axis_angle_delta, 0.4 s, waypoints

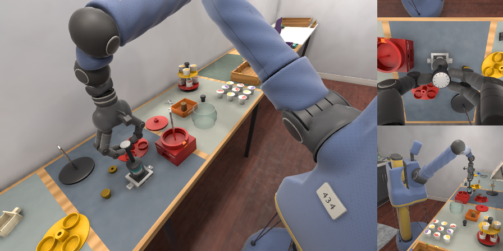R 629 -359 180, 0 0 -100, 78 63 0, 30, tips 0 -27 158, 15 25 160, -15 26 160. Base. Camera 465 77 579, -9 -77 -63, -98 18 -8

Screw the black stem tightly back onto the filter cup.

position: 0.0 0.0 0.4; rotation: -0.40 0.13 0.91 0.9; gripper: 4.5; thumb: 0.0 -0.9 0.4; index: 0.0 1.2 0.5; middle: 0.0 1.1 0.5
base: 0.0 0.0 0.0
